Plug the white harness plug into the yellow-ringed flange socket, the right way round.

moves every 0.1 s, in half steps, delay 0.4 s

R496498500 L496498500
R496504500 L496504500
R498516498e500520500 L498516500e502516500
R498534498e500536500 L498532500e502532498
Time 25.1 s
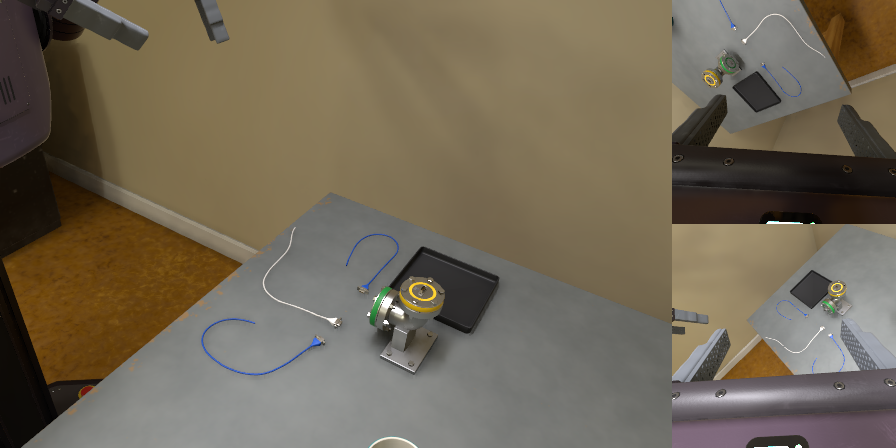C537 R449545397569556546536528411110e375546309 L456579478536592482474528592110e393540549

R498546498e500546500 L498544498e502544500
R496552500e500550498 L498552498e504548502
R496550500e500550498 L496550500e504548502
R496542500e500544500 L496544502e502544500
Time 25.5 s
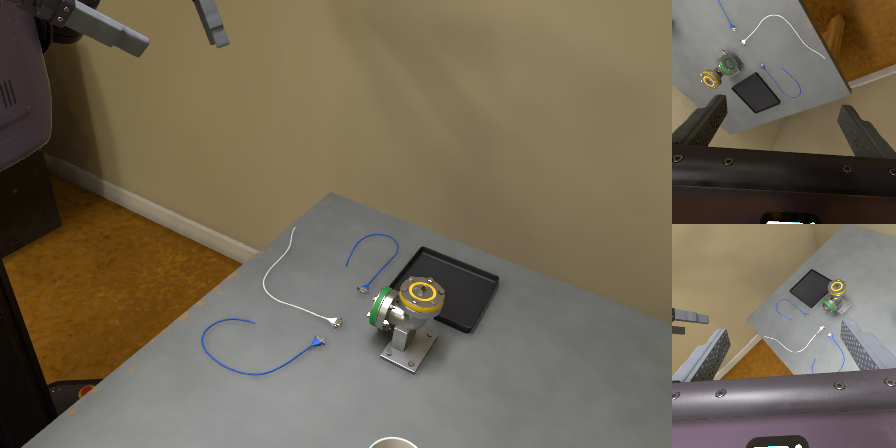C537 R449550397569556545535528411110e375550309 L455584478536592482474528592110e393544549

R496538500e500542500 L496540500e500540500
R496532500e502538502 L496532500e498534498
R496520498e502528502 L496518500e498522496
L498506500
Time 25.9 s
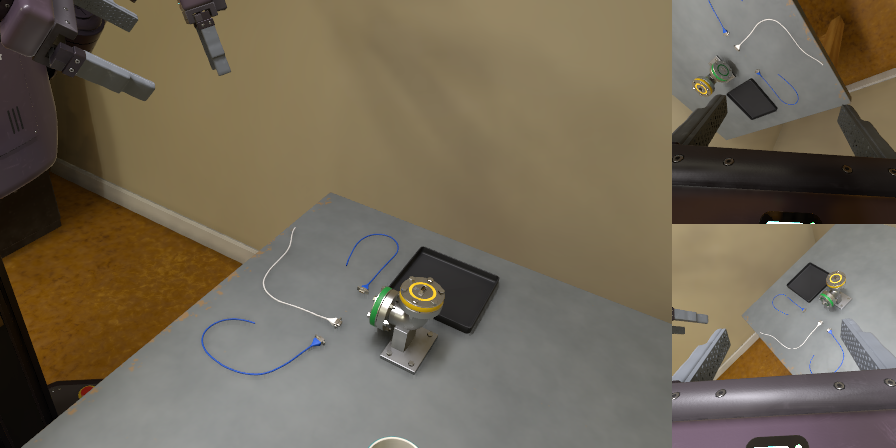C537 R449561397569556545535529411110e375560309 L456595478535592482474528592110e393555550

hold
R498498500
hold
hold
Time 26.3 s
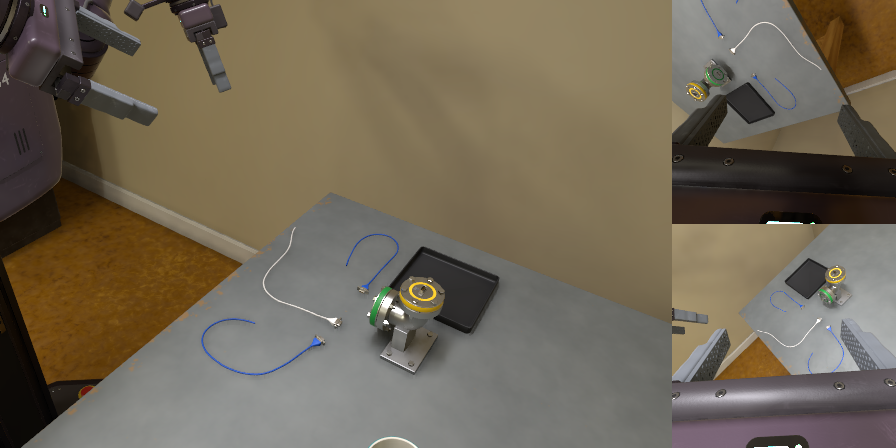C537 R449565397569556546536529411110e375566309 L455599478536592483474528592110e393560549

R500524494500504500491e484502494 L500500496498498500491
R504552488498506500482e476510488 L506504492496498498481e502498498
R508578484496508502500e482524486 L510506490496496498500e500496498
R512596480496512502472 L514506488494494498472e502494498
R516606480496514502500 L516508488492494498500e502496496
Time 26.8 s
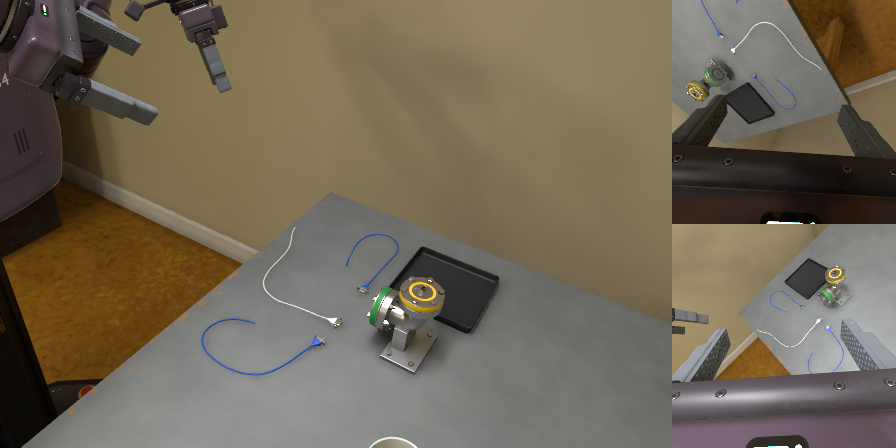C537 R449566397569556545535529411110e374566309 L456600478536592482473528592110e393560549

R516604480498514502476 L516508488492494498490e500496498
R514606482496512502500 L516508488494494500500e502490498
R514604482496512502490 L516508488494494498491e504490496
R516604484496514502500 L516508488494494498500
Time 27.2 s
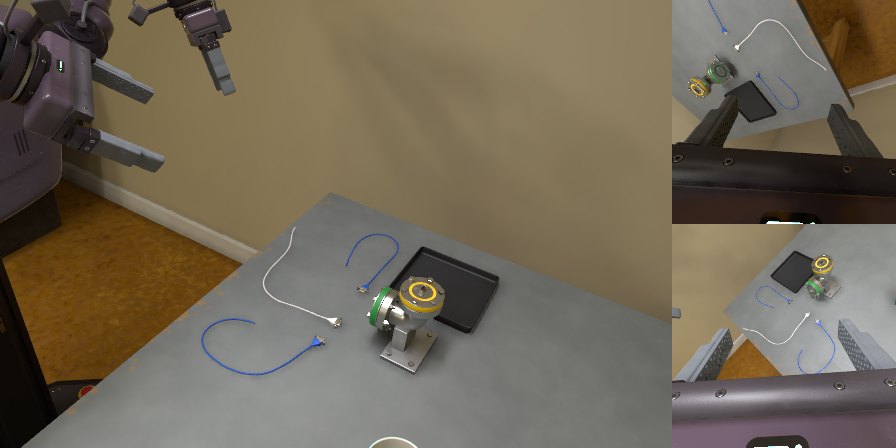C537 R452584393572558538528526408090e371572306 L459601475537591480470532590082e393559549

R518604486496514502491 L516506488492494498491
R520604490496514502500 L516506488492494498500
R522604490496514502491 L516508488492494498490
R522604492496512502500 L516508488494494498500
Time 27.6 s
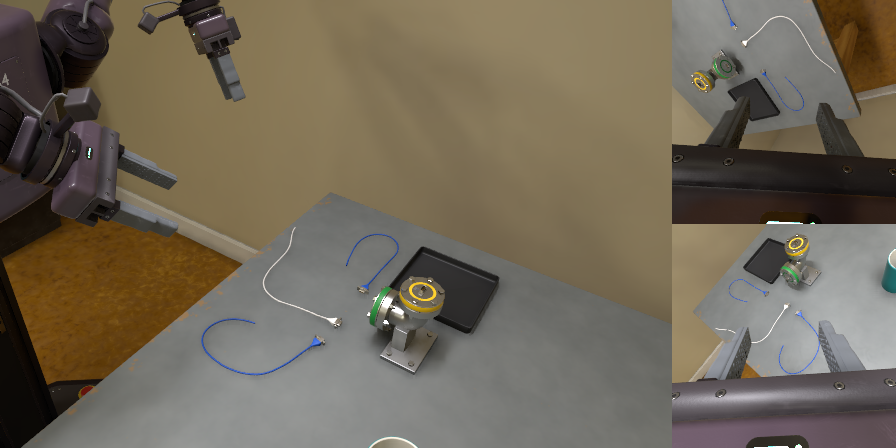C537 R456608389574561529518525405063e372581305 L463603473539589477467537587063e394558548

R524602496496512502491e520544514 L514506488494494498491
R528600500496514502500 L514506488494494498500
R534598505496514502500 L516508488492494498500
R540596515496512502500 L516508488492496498500
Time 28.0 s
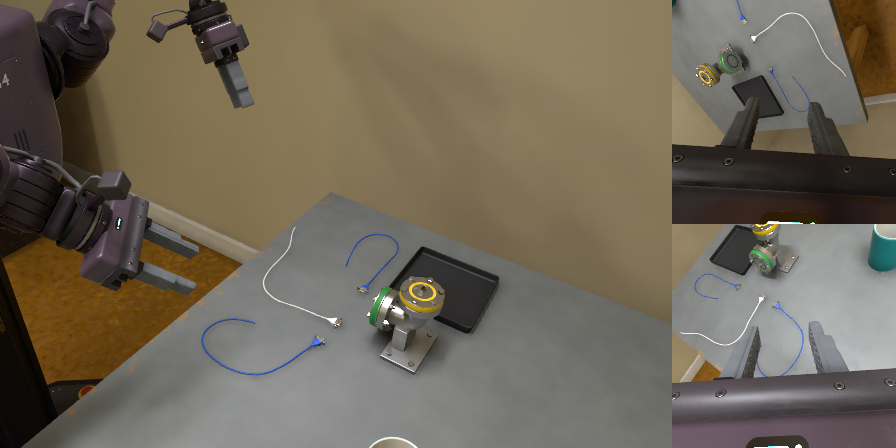C537 R461631387575563520507522403045e376593306 L467605470540588474463542583044e398559549

R544590525496512502500 L516508490494494498500
R553578537496514502500 L516508490494494498500
R561564547496514500500 L514506488492494498500
R567546559498512500500 L514506488492494500500
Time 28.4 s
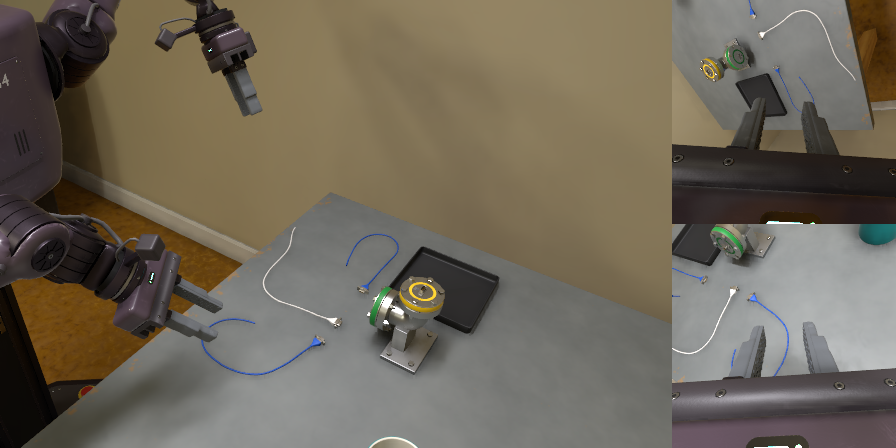C537 R468654387575565510497519402036e383603311 L471607467542586471460546579035e401560549

R571530569498512502500 L516506488494494500500
R571516573496514502500 L516508488494494498500
R571504577496514502500 L514508488492494498500
R573494577498512502500 L514506488492494498500
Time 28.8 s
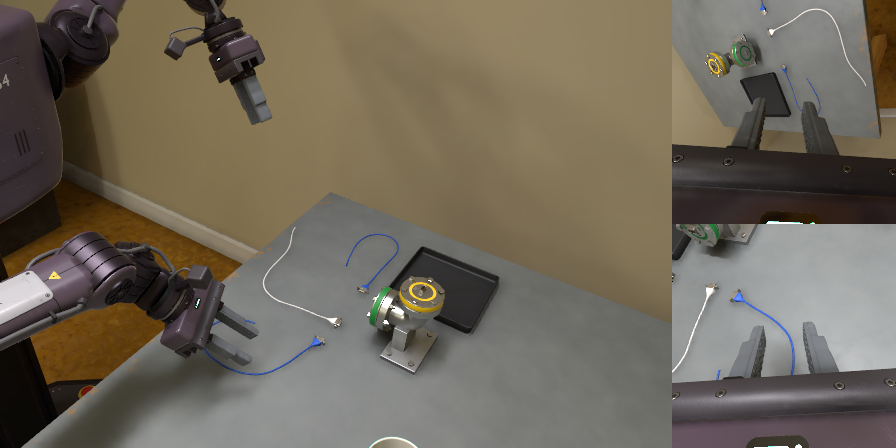C537 R481671396574567500487515402036e398613325 L475609465544584469456551574035e405561549

R569490575498512502500 L514506488494496498500
R557490561498510500500 L510504488494496498500
R541490545498508500500 L506502492496496498500
R522488524 L502500494
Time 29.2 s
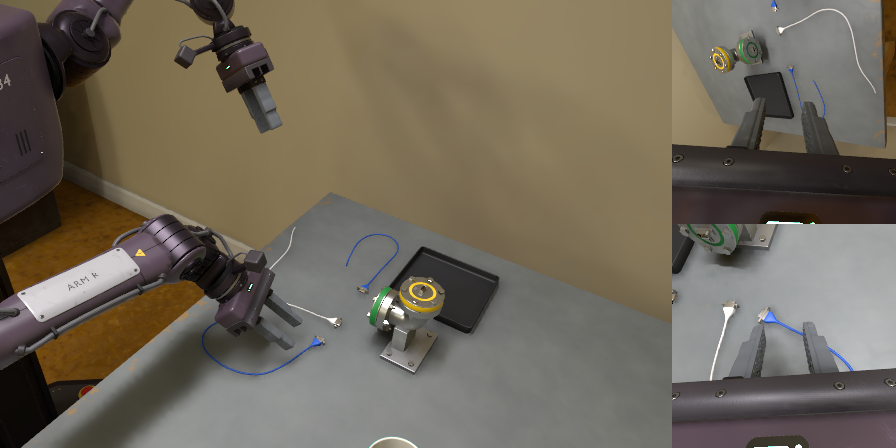C537 R497675411572568491477512403036e412618349 L479611462546582466453555569035e408563548

R506490508
hold
hold
hold
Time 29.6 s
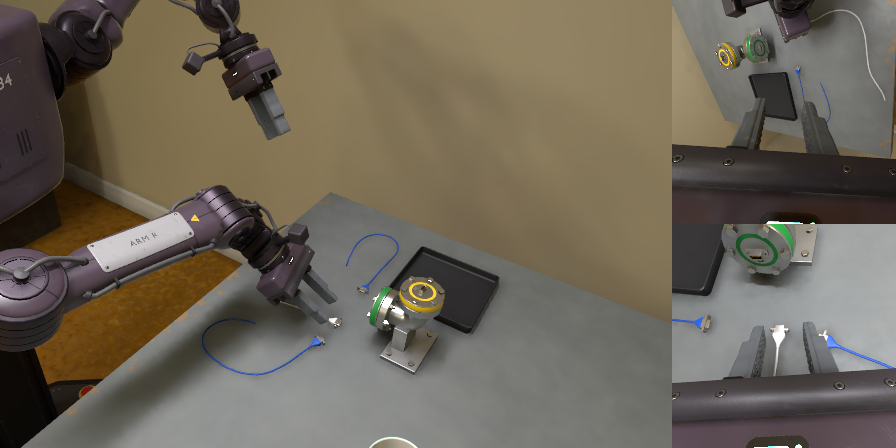C537 R508674423571569484470509405036e417617366 L482612460548580465452557566035e411563548

hold
L496498500
R498496500 L494496500
hold
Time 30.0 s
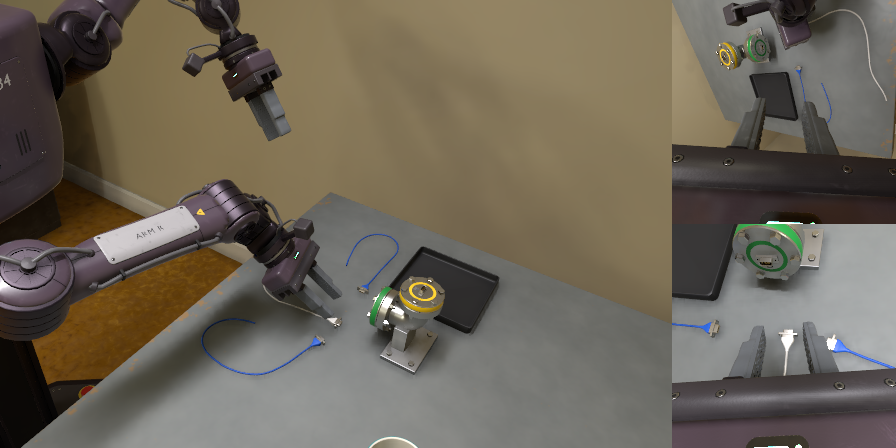C537 R509673423571569484470510405036e417617366 L482612460548580465452558566035e411563548

hold
R496498498
hold
R500512498496504502500
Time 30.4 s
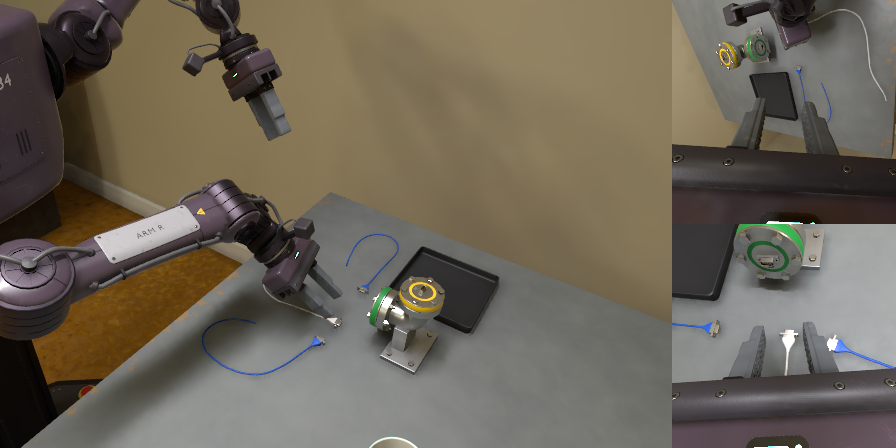C537 R509673424571569485470510405036e417616366 L482612460548580465452558566035e410563548

R508534494490512504500 L496498498
R512542494488512504500
R514530494
R512514494498502500500
R508506494
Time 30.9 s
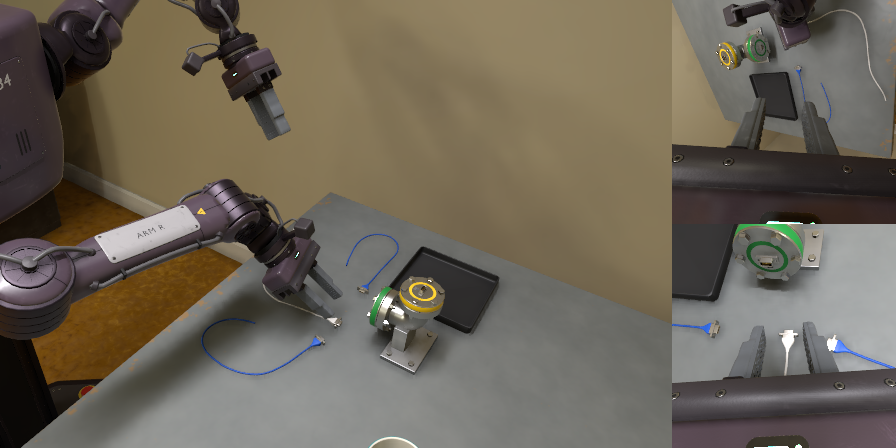C537 R509675423570569481468507406036e417617371 L482612460548580465452558566035e410563548

R502504496
hold
hold
hold
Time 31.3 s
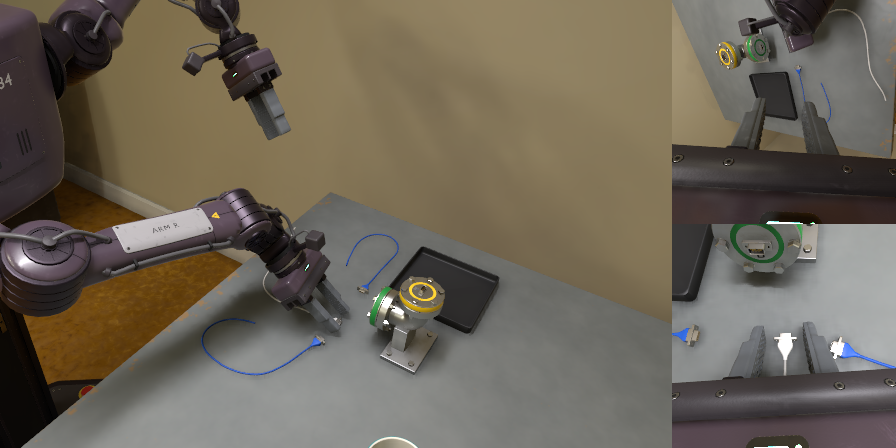C537 R513682422567569475463502407036e417617376 L482612460548580465452558566035e411563548

R498500498502500500464
hold
hold
hold
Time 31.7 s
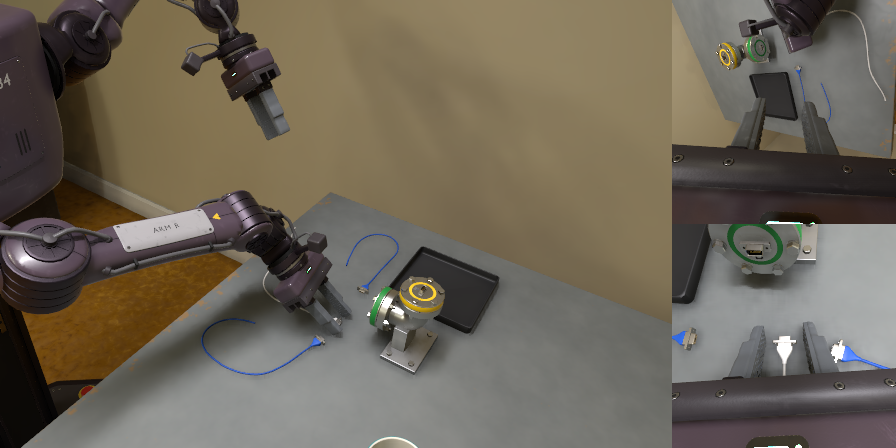C537 R513682422568569475463502407036e417617377 L481612460548580465452558566035e411563548

hold
hold
hold
hold
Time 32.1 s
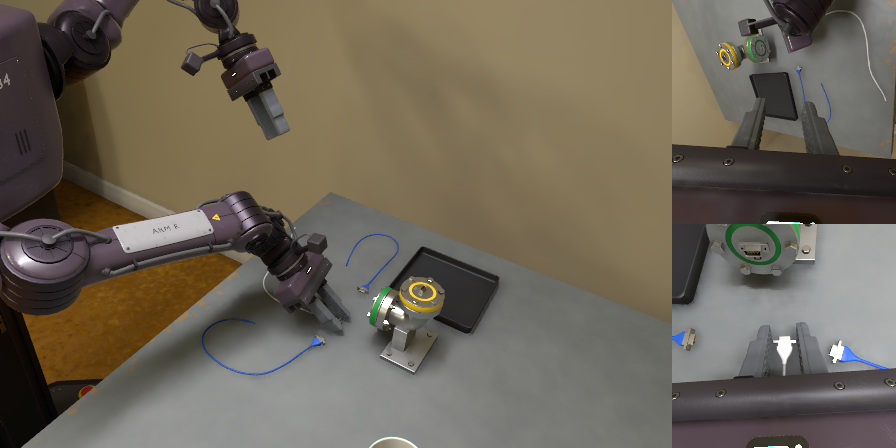C537 R513682422567570475463503407023e417617376 L481612460548580465452558566035e411563548

R496488500 L502502494496498500500
R494476502 L508504490494496502500
R494472502508502500500 L512506486490496502500
R494476502518504502500 L514508482488494502500
R492472504526506504500 L514508480486494502500
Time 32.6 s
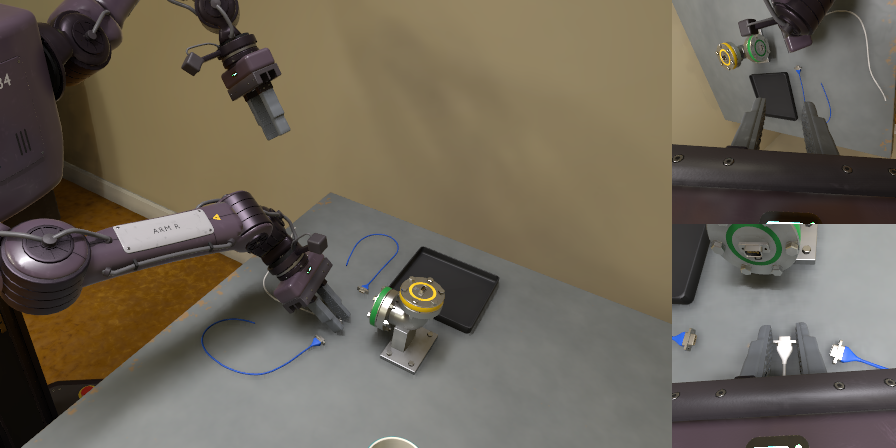C537 R513682422567570475463503407023e418617376 L482612460548580465452558566035e411564548

R492466506532506503500 L514508480486494502500
R492462506536508503500 L514508480486492500500
R492460504536508503500 L516508480488492500500e518512498
R492460504536506503500 L516508480488494502500
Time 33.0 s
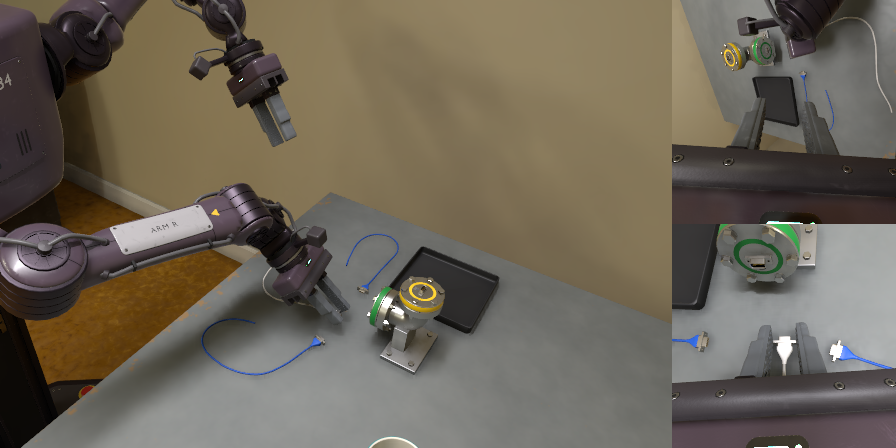C537 R512677423566572481461511409023e417617371 L485614457548578460448562559035e415567548

R492460504536508503500 L514508478486494502500
R492460504536508505500 L514506478486494502500
R492460502536508505500 L512506480488494502500
R494460502538508503500 L512506478486494500500
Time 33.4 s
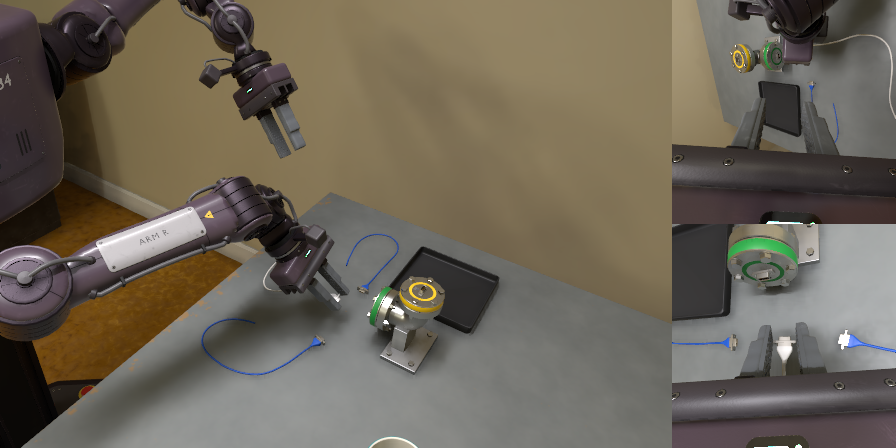C537 R511668424564577497456534417023e415621365 L489616452549575455444566550035e418570548

R494460500536508503500 L512508478486494500500
R494458500536506503500 L512508478486492502500
R494458500536506503500 L512508478488492502500
R494458498536508503500 L510506478488494502500
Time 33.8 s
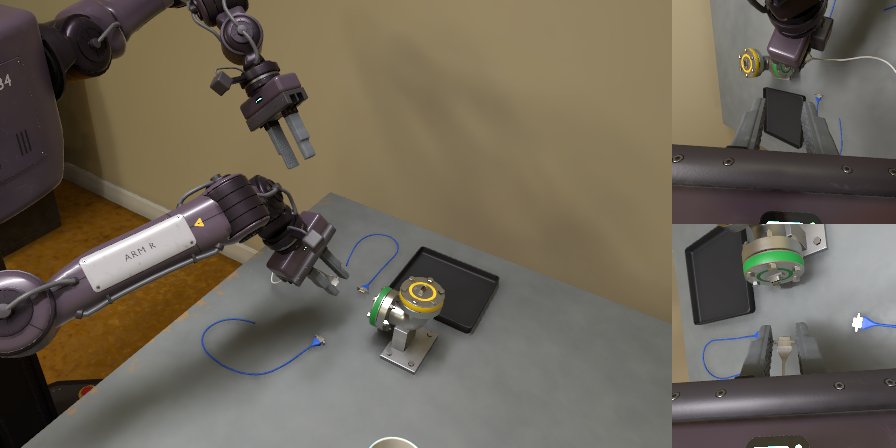C537 R510660425562577515449553432023e412625361 L493618448549571450441570540035e422575547

R494458498536508503500 L510504476486494502500
R494458496536506503500 L510504476486494502500
R496458494536508503500 L508506476486494502500
R496458494536508503500 L508506474486494502500
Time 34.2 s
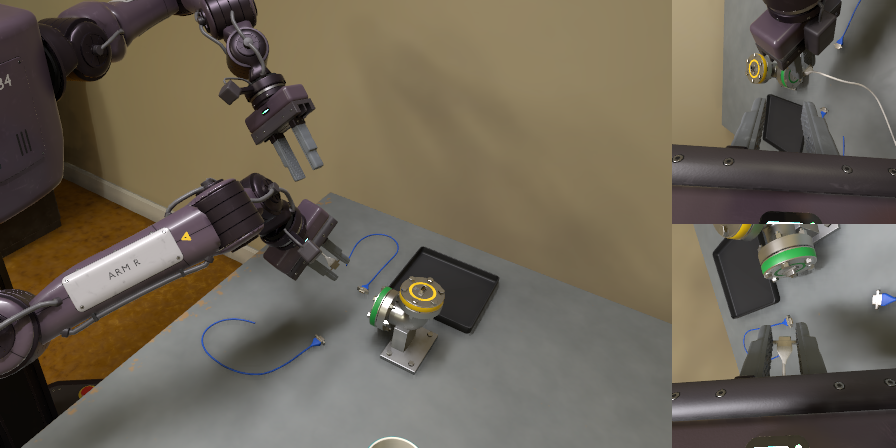C537 R509651425561572532445568452023e409629359 L496620443551567446437572530035e425575546

R496458492536506503500 L508504474486494500500
R496456490538506503500 L506504474488492500500
R498458490536508503500 L504504474488494502500
R498466492530506501500 L502502478488496502500
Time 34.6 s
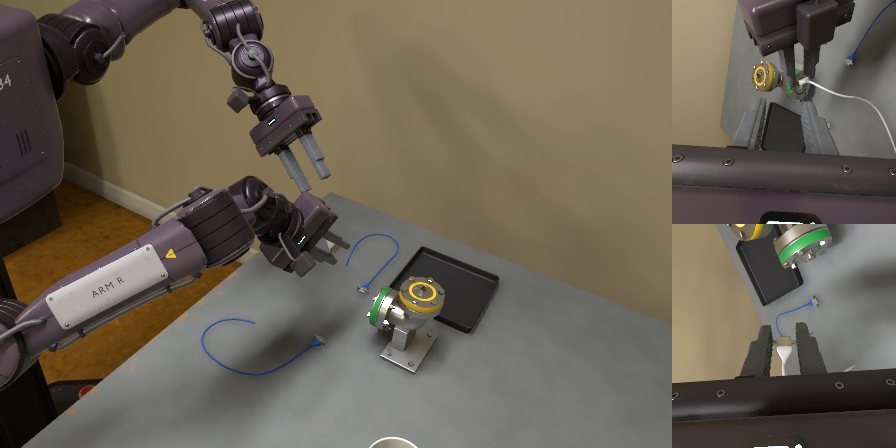C537 R509642425562563547441577476023e406633358 L499622437552562441435573519035e427571544

R498474494522504502500 L502500486490496502500
R496486496512502502500 L498498492
R496492498
hold
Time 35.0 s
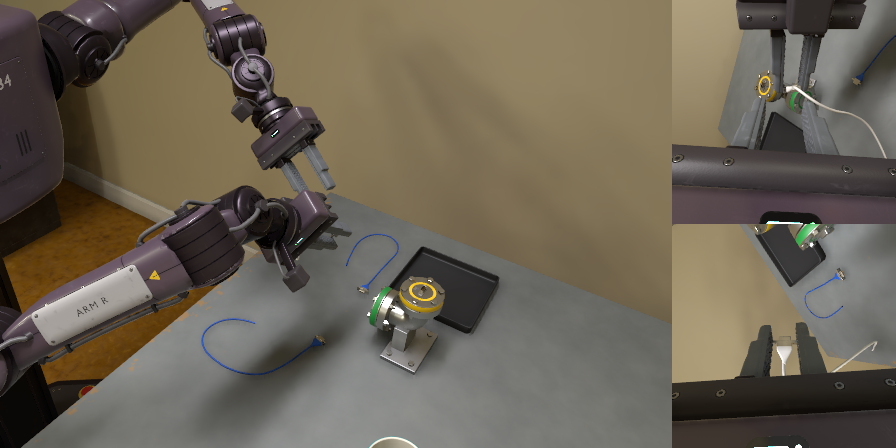C537 R509634423564550559438578500023e403636358 L500623431554557439433573509035e430567541

hold
hold
hold
hold
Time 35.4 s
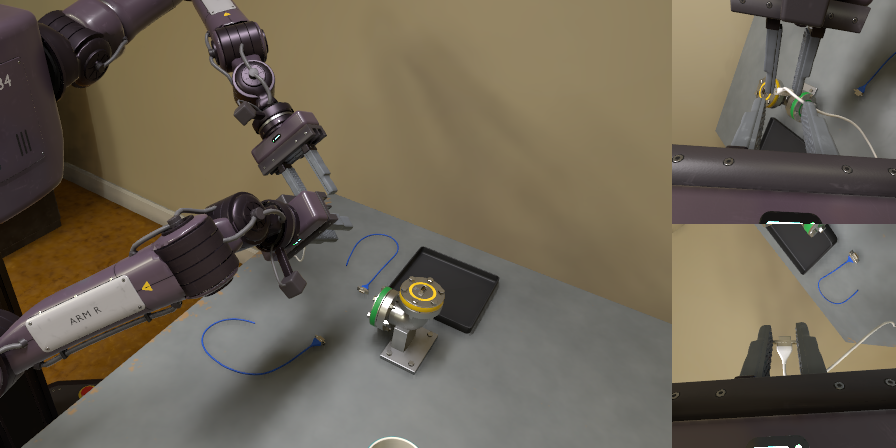C537 R509631422564546562437578507023e402637358 L501623430555556437432573505035e431567540

R496500498
hold
hold
hold
L512512486
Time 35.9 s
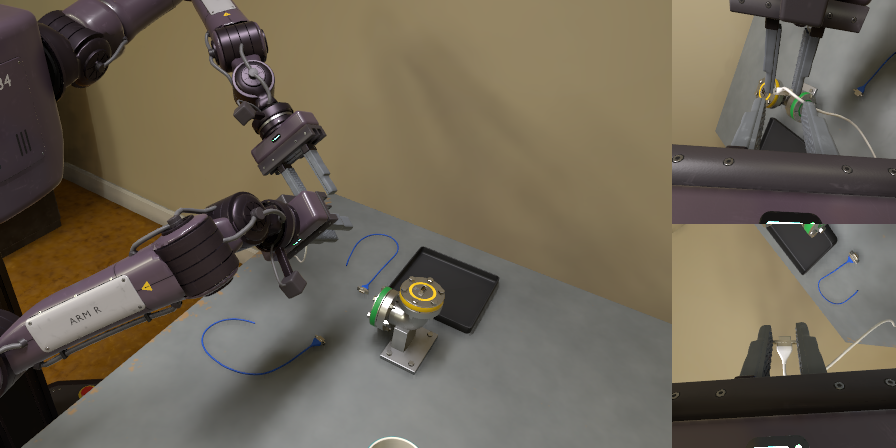C537 R509631422564546562437578507023e402637358 L501624430555556437432573506035e431567540

L524522472500498502500
L521522470
L514514478500500500493
L506508488
L502504494
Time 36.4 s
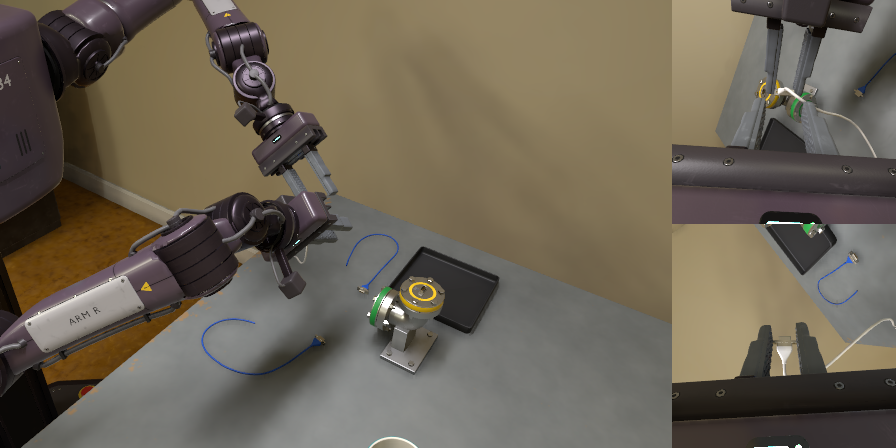C537 R508631422564546562438578507023e402637358 L503626428555556438432573506035e435562535

hold
L498498498
R496498498500500500500
L500496498500500498472
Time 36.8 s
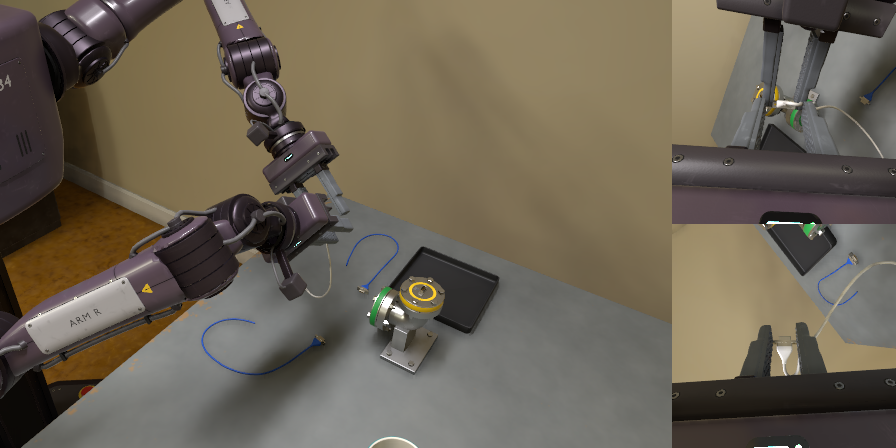C537 R509632422564546562437578507023e402637358 L506629424554556438431572505035e439559531

hold
hold
hold
R496498500
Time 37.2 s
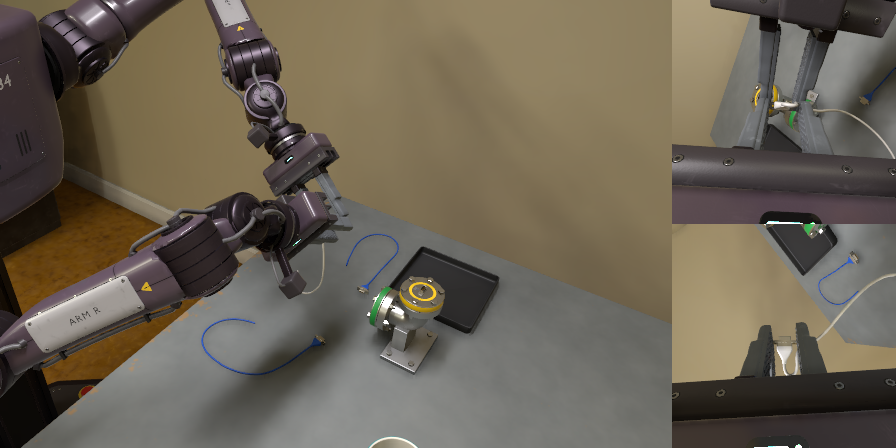C537 R509631422564546561438578507023e402637358 L506629424554557438431572506022e439559531

hold
hold
hold
hold
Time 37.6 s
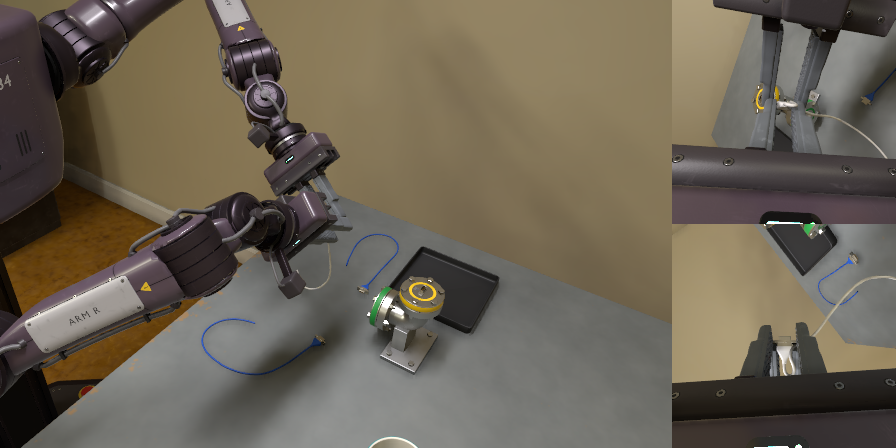C537 R509631422564546562438578507023e402637358 L506629424555556438431573505014e439559531

hold
hold
hold
hold
hold
R496498500500500500527
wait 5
R496496496
R488492488
R480484480 L494498502500500502500
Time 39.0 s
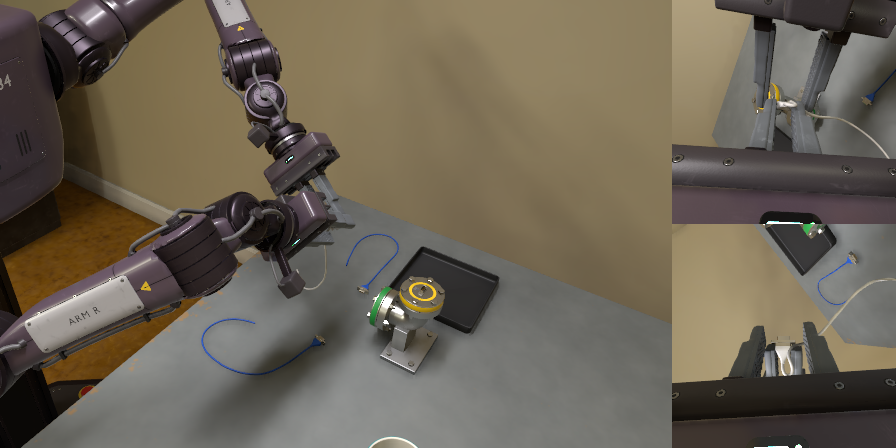C537 R508631422564546562438578507049e402637358 L506629424555556438432573505014e439559531

R469478469 L486500522504500508500
R461472459 L477502546510500514500
R449462447 L463506571510496522500
R441454435 L455510581506492526500
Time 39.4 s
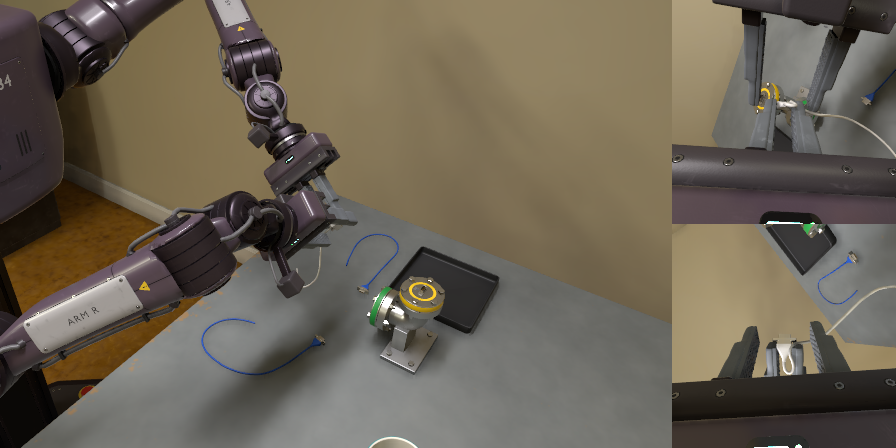C537 R507630421564546562438578507050e401638357 L506629424555556438431573505014e439559531

R445456439e483482438 L461510563498490524500
R453464447e481474428 L475508540494488520500e477588532
R459468451e479470430 L480510528492486518500e488630520
R461470455e477468432 L480512518486484518500e490654504
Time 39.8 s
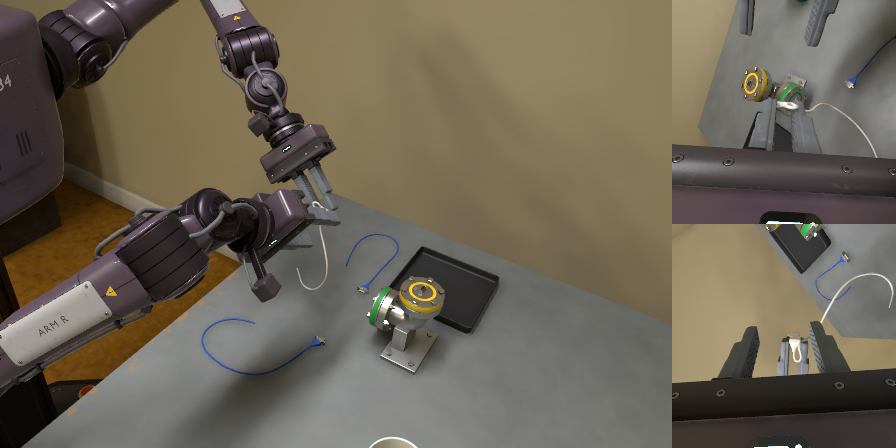C537 R498623411564546561438578507050e398638350 L501630435548566442423563508014e430568541

R463470461e475466434 L480512508480480518500e486628492
R474480472e481476456 L484514506478478518500
Re494490484 L492506496476478516500
R496498498 L500506488476478516500
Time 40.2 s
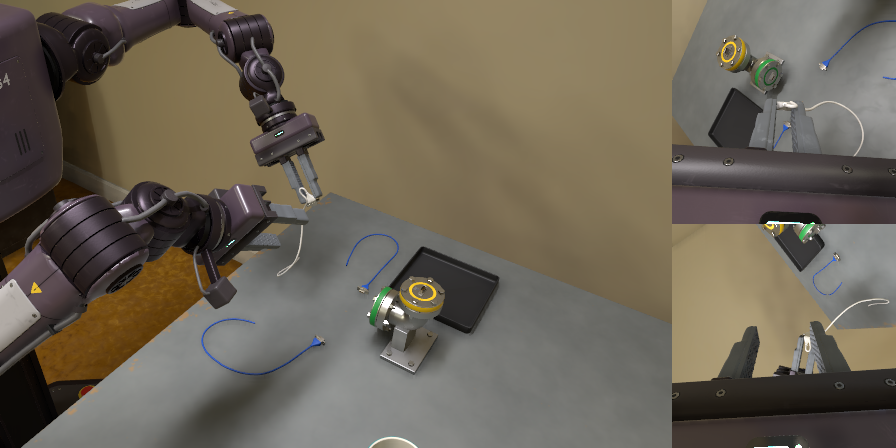C537 R488616399565546561438578508050e392632335 L496632443543569442414551497014e426596546

L506506480476478516500
L512502474474478514500
L515500468474480514500
L523498462476480516500
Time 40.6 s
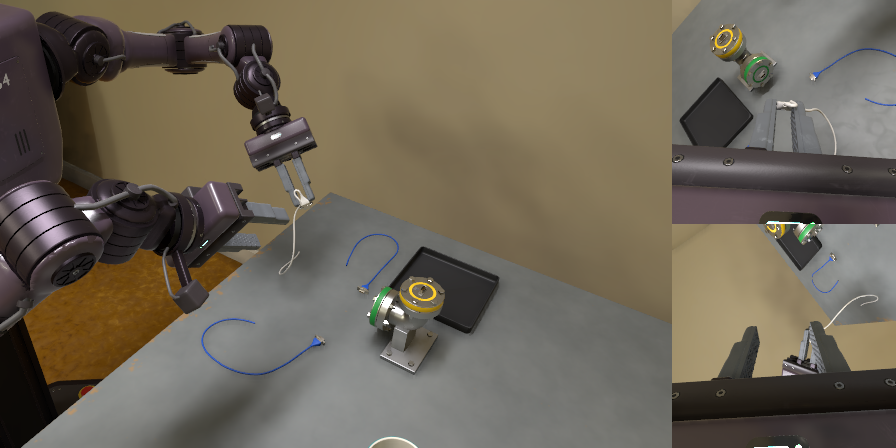C537 R484613395564546561438578507050e390629329 L494635443543565437410536475014e422611544

L533496455476480518500
L545494449480478518500e553550443
L555492443484480520500e569560419
L565492439492482522500
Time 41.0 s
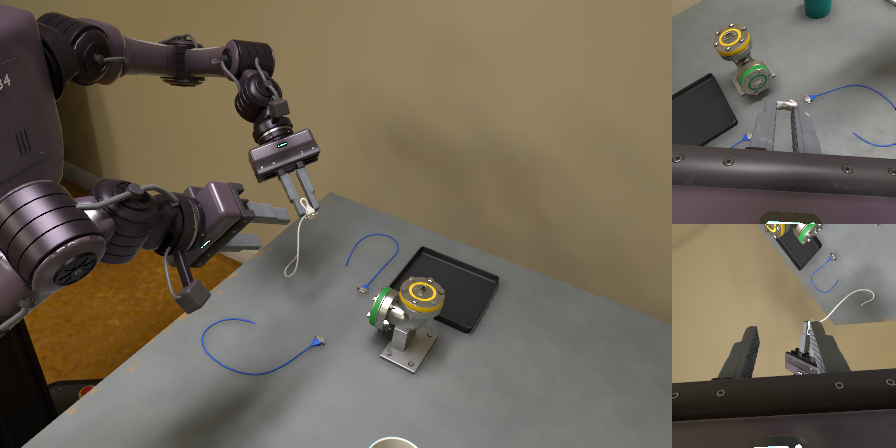C537 R484613395564546561438578507050e390629329 L497636437546558433412519456014e425615541

L575492441500482522500
L579494447510482520500
R496498500 L579498455518482520500
L573502467522480518500e576450397
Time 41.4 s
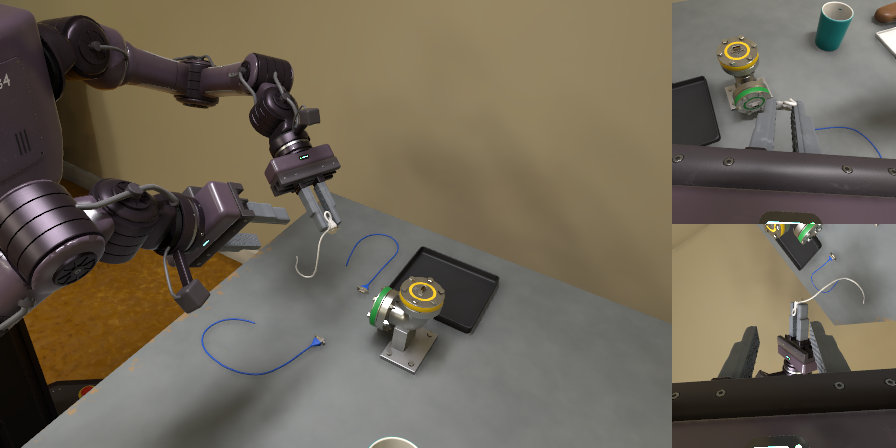C537 R484613395564546561438578507050e390629329 L509635426547556432419498442014e438625526

L564510477524480516500e560440411
L556518487524476514500e547438423
L550524495524474512500e537442425
L538524499520476510500
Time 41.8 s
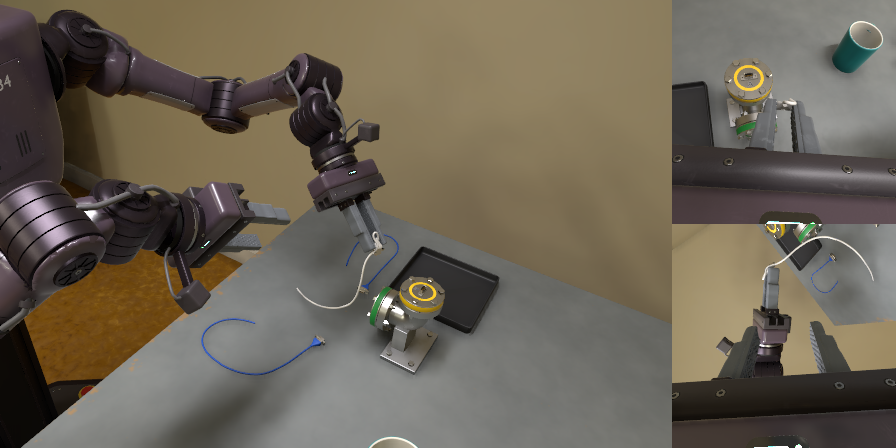C537 R484613395564546561438578507050e390629329 L527635414546569444428492431014e457619503

L524520502512480508500
L510512502506488504500
L502504502
hold
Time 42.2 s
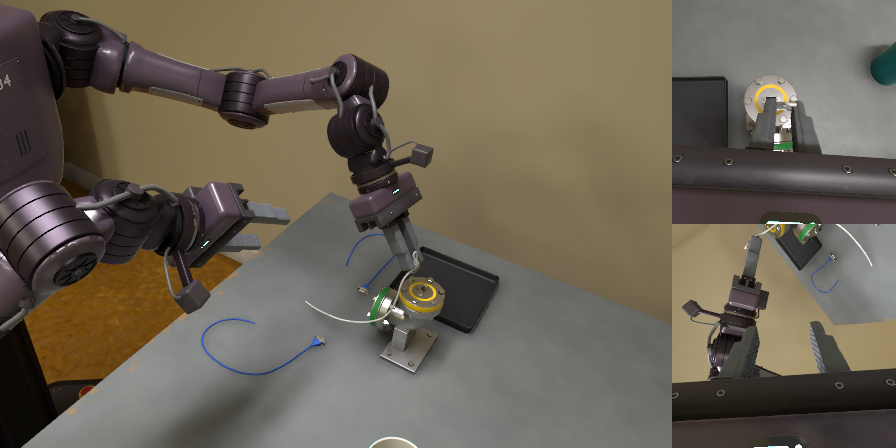C537 R484613395564546561438578507050e390629329 L539640411546582466442499418014e464607487

L496498502500500500500
hold
hold
hold
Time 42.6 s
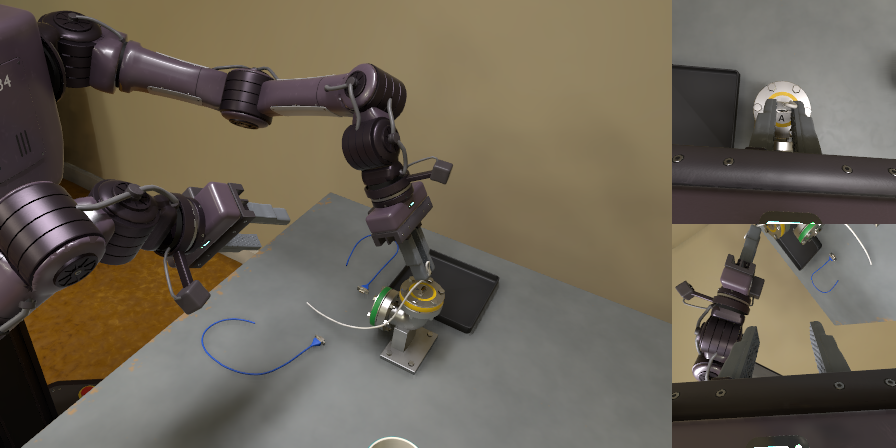C537 R484613395564546562438578507050e390629329 L542642411546585474448501414014e465606484

hold
hold
hold
hold
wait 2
